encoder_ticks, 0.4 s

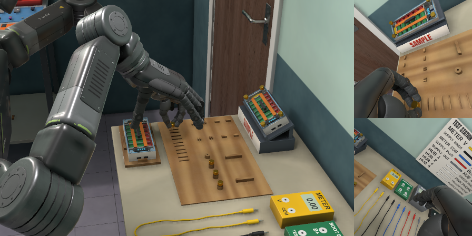R joints 126 56 -76 114 -91 99 -123, 434 -229 358, 0 0 -100, 100 0 0, 96, tips 15 -12 123, 21 106 124, 4 106 125, -13 107 122, -28 104 102. L joints 113 41 -117 113 57 -75 104, 524 196 81, 1 -1 -100, -91 -41 0, 7, tips 15 -38 124, 23 -59 125, 6 -59 125, -10 -43 56, -22 -42 51. Torso joints 217. Base. Camera 300 -1028 856, 16 84 -52, 98 -19 0
3483,2688,1182,3347,1016,3169,653,96,15,-12,123,21,106,124,4,106,125,-13,107,122,-28,104,102,3339,2520,715,3333,2699,1194,3229,7,15,-38,124,23,-59,125,6,-59,125,-10,-43,56,-22,-42,51,217,0,0,2048

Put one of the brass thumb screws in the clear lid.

3481,2689,1180,3348,1014,3168,653,96,15,-12,123,21,106,124,4,106,125,-13,107,122,-28,104,102,3354,2588,698,3447,2802,943,3600,0,16,-49,120,23,-54,123,6,-53,123,-10,-43,56,-21,-41,52,219,0,0,2048
